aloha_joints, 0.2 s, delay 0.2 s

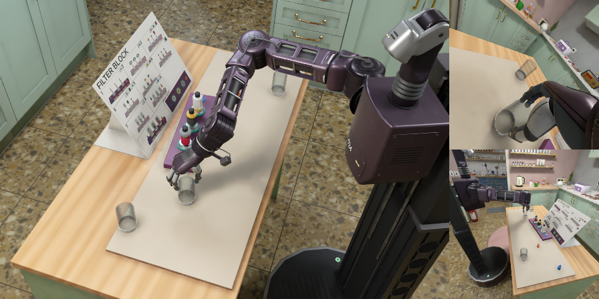R joints 86 42 -107 106 -135 55 -109, 521 -115 87, 0 0 -100, 98 22 0, 46, tips 13 9 105, 20 68 106, 5 67 106, -8 34 56, -18 33 50. Torso joints 683. Base. Camera 562 749 1168, -11 -67 -74, -99 13 4
[1.496, 0.727, -1.876, 1.852, -2.362, 0.952, -1.907, 0.57, 0.013, 0.009, 0.105, 0.020, 0.068, 0.106, 0.005, 0.067, 0.106, -0.008, 0.034, 0.056, -0.018, 0.033, 0.050, 0.683, 0.000, 0.000, 0.000]

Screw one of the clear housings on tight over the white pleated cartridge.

[1.495, 0.726, -1.876, 1.851, -2.363, 0.952, -1.906, 0.35, 0.014, 0.024, 0.103, 0.019, 0.063, 0.105, 0.005, 0.061, 0.104, -0.008, 0.034, 0.054, -0.017, 0.033, 0.048, 0.683, 0.000, 0.000, 0.000]
